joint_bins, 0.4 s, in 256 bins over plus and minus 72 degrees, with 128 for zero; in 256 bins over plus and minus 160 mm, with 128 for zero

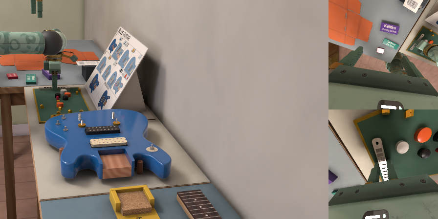R joints 100 -1 -99 76 -119 97 61, 499 64 14, -1 1 -100, -23 -97 0, 20. L joints 146 53 -112 94 163 -129 85, 489 320 292, 0 0 -100, 0 -100 0, 110. Torso joints 235. Base. Camera -8 -1820 627, 46 82 -34, 88 -47 7

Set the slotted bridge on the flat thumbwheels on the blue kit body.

133 133 130 134 130 131 127 33 128 128 128 128 128 128 128 255 128 128 128 128
